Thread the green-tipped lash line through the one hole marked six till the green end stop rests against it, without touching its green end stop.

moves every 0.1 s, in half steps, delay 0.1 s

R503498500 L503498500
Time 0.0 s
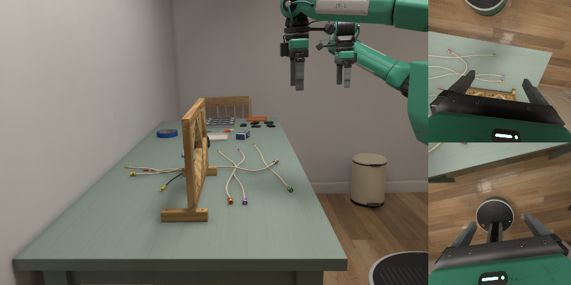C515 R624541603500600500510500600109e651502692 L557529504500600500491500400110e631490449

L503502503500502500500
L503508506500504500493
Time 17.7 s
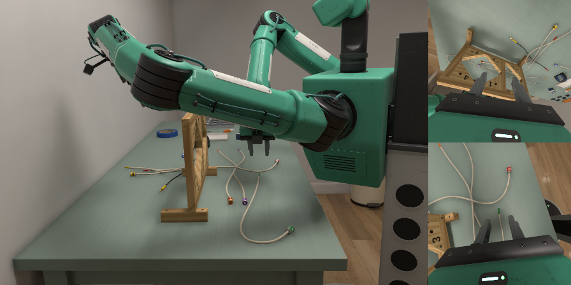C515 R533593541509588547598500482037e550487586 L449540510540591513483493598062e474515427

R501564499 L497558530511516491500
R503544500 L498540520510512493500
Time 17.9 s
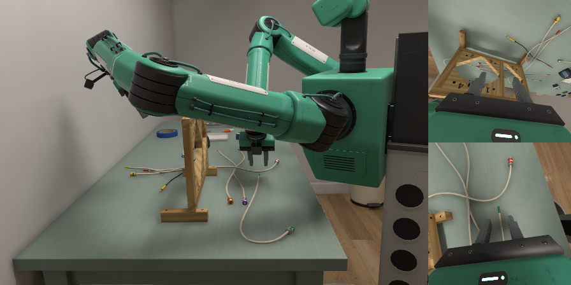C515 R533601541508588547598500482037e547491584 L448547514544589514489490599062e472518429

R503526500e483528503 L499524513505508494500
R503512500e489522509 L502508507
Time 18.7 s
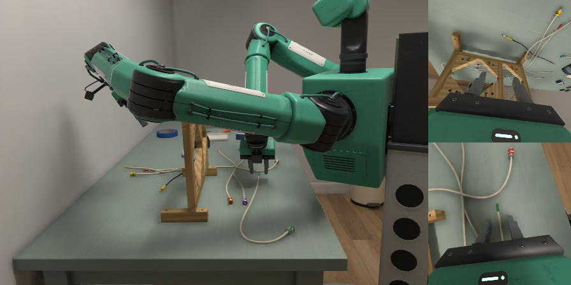C515 R533604540508588546598500482031e545495584 L448550515547587515492488599062e471520430

R500510500e489520509
R500510500500500500495
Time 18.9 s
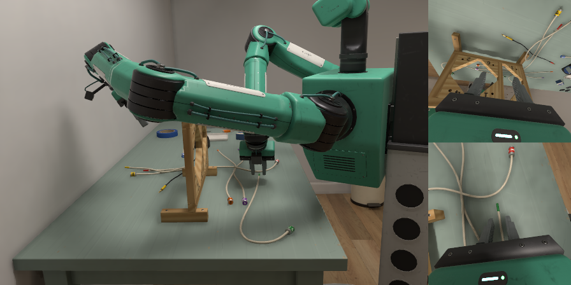C515 R533606540508588546598500482026e543498586 L447550515547587515492488599062e471520430

R501508499e492516506
R501510499e489524512
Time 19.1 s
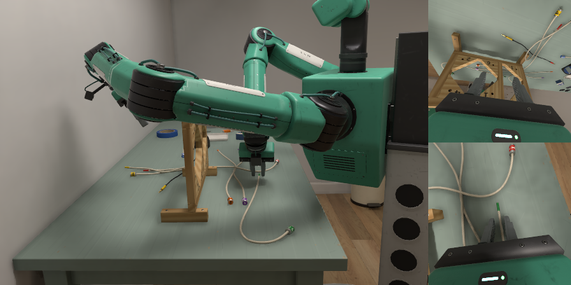C515 R533607540509588546598500482021e543499586 L448550515547587515492488599062e471520430

R500510500e489528514
R501510501e489526514
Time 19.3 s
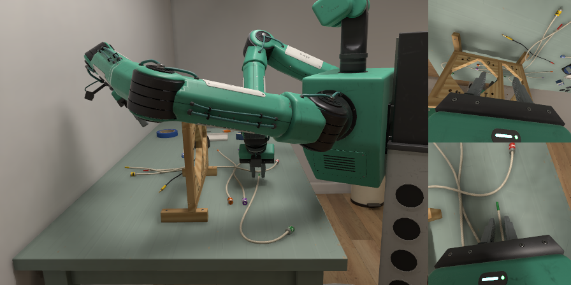C515 R532608540509588546598500482021e542501586 L448550515547587515492488599062e471520430

R503508500e492520512
R503508500e494512503
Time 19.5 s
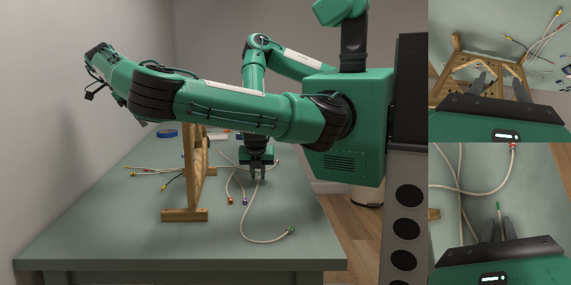C515 R532609540509588546598500482021e541504588 L447550515547587515492488599062e471520430

R503508500
R503508500
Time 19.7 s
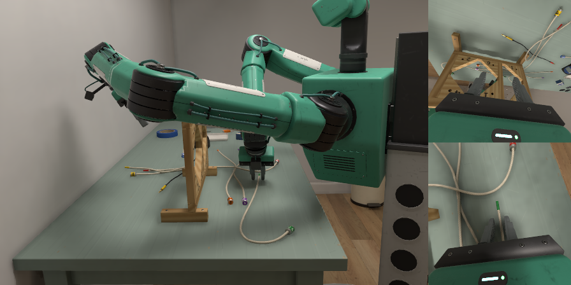C515 R532610540508588546598500482021e540505588 L448550515547587515492488599062e471520430

R503498500
hold
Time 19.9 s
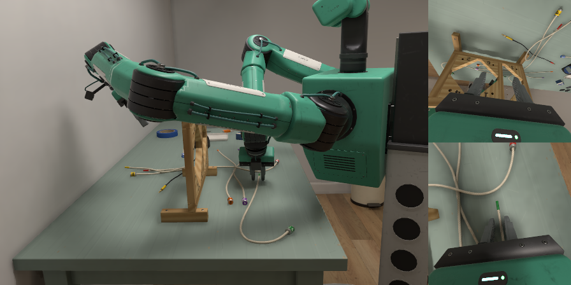C515 R532610540508588547598500482021e540505588 L448550515547587515492488599062e471520430

hold
hold
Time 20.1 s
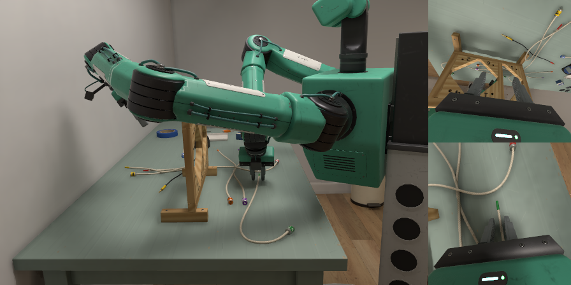C515 R532610540508588546598500482021e540505588 L447550515547587515492488599062e471520430

hold
hold
R501500501500500500478
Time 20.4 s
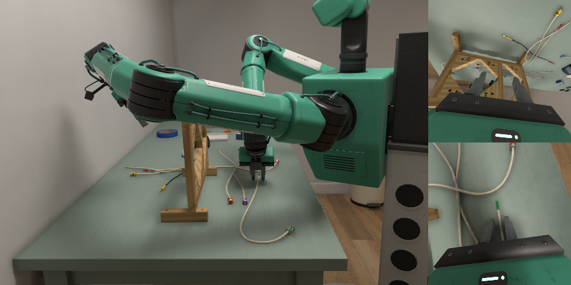C515 R532610540508588546598500482021e540505588 L448550515547587515492488599062e471520430

hold
hold
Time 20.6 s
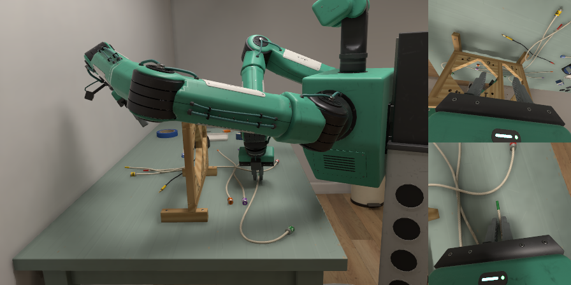C515 R532610540508588546598500482004e540505588 L447550515547587515492488599062e471520430

hold
hold
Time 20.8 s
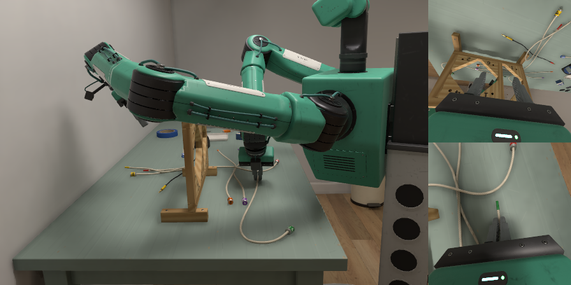C515 R532610540509588546598500482004e540505588 L447550515547587515492488599062e471520430

hold
hold
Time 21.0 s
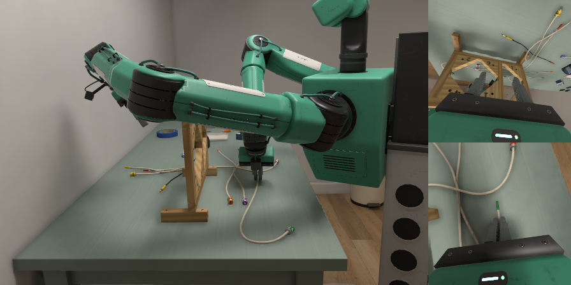C515 R532610540508588546598500482004e540505588 L448550515547587515492488599062e471520430

R501488499500496500500 L502506504501502499503
R500474497500494500500 L502518510504504496504
